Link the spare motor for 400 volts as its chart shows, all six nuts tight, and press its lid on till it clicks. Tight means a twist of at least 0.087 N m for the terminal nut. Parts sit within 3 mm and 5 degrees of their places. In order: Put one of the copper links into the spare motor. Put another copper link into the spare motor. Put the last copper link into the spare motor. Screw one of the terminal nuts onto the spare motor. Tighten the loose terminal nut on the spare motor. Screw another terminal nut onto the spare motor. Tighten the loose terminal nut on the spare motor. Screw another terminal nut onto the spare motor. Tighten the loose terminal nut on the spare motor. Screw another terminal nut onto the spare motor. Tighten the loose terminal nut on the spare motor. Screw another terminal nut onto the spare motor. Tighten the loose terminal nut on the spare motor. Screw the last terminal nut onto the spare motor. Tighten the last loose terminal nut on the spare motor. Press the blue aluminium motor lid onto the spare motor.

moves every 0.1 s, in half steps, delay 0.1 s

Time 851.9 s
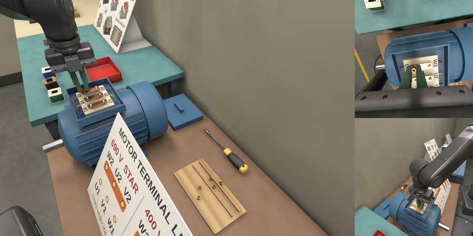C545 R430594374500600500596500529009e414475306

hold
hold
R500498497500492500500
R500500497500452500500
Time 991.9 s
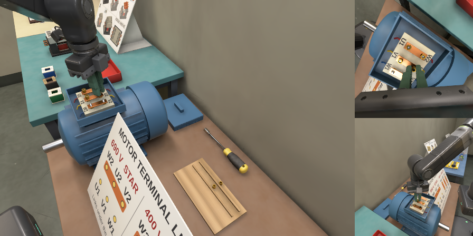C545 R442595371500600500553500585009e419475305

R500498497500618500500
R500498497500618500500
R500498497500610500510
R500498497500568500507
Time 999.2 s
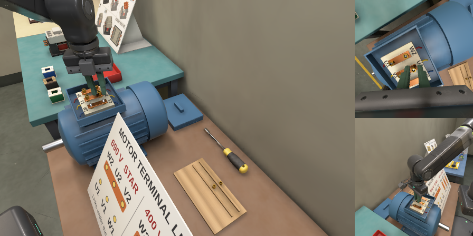C545 R442595371500600500593500537016e419475306

R500498497500384500500
R500500497500384500500
R500498497500382500500
R500498497500382500500
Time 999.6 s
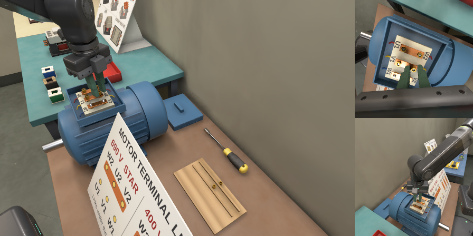C545 R442595371500600500532500595016e419475306

R500498497500384500500
R500500497500384500500
R500500497500382500500
R500498497500382500500
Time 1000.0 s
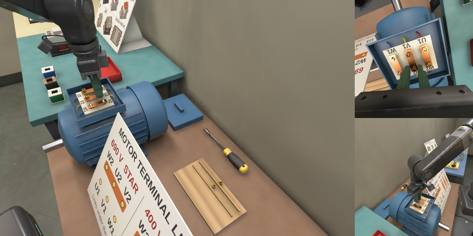C545 R442595371500600500448500585016e419475306

R499498498500384500500
R499498498500384500500
R500498497500382500500
R500498497500382500500
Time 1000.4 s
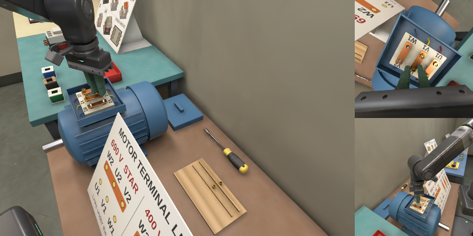C545 R442595371500600500401500515016e419475305

R500500497500384500500
R500500497500384500500
R502498499500382500500
R502498499500382500500
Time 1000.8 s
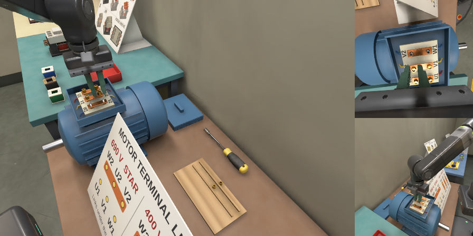C545 R442595371500600500425500434016e419475306

R500498497502384499500
R500498497502384499500
R500498497500382500500
R499500498500382500500
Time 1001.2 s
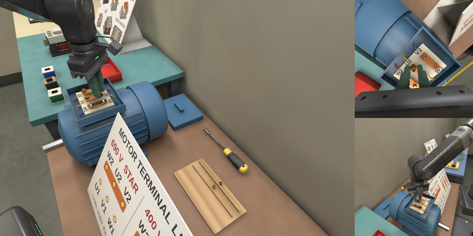C545 R442595371500600500503500400016e419475306

R499500498500392500484
R500498497500432500500
hold
R500498497502496499500
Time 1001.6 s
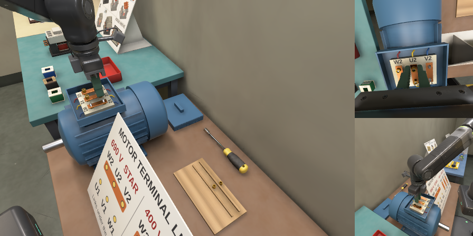C545 R442595371500600500552500415010e419475306

hold
R500500497500500500500
R500500497500508500500
R500500497500550500500
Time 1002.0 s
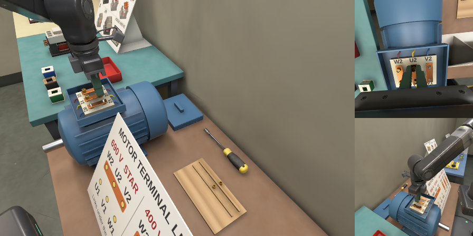C545 R442595371500600500551500414009e419475306

R500500497500594500500
R500500497500612500500
R500500497501616502500
R500500497501618502500
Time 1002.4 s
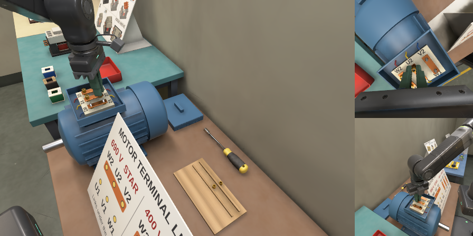C545 R442595371500600500477500403009e419475306

R500500497500618500500
R500500497500616500500
R500500497500616500500
R500500497500618500500
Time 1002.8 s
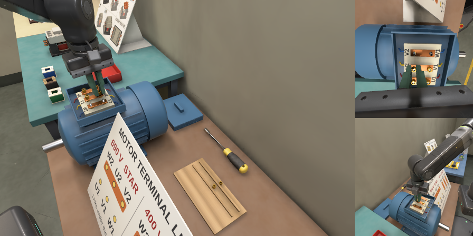C545 R442595371500600500411500455009e419475305

R500500497501618502500
R500500497501618502500
R500500497500618500500
R500500497498618501500
